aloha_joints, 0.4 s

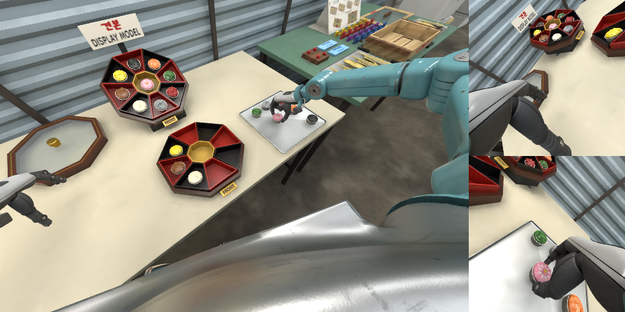R joints 94 58 -120 82 89 -22 6, 562 -369 30, 0 0 -100, 94 34 0, 25, tips 15 19 124, 15 74 125, 6 43 70. L joints 109 93 -122 127 51 -46 46, 407 391 102, 0 0 -100, -100 5 0, 96, tips 15 12 123, 21 -105 124, 4 -105 125. Torso joints 338. Base. Head -19 57. Camera 124 -22 530, 51 -17 -84, -32 -95 0
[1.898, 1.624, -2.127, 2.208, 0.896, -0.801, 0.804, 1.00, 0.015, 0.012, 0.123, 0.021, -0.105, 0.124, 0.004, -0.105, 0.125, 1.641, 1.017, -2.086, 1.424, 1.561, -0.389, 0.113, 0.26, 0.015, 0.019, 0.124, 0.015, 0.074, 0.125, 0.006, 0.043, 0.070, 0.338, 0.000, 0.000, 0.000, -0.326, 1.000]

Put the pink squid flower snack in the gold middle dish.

[1.898, 1.625, -2.126, 2.209, 0.896, -0.801, 0.803, 1.00, 0.015, 0.012, 0.123, 0.021, -0.105, 0.124, 0.004, -0.106, 0.125, 1.683, 1.043, -2.074, 1.463, 1.549, -0.437, 0.126, 0.11, 0.015, 0.029, 0.122, 0.016, 0.064, 0.123, 0.006, 0.043, 0.066, 0.338, 0.000, 0.000, 0.000, -0.323, 1.000]
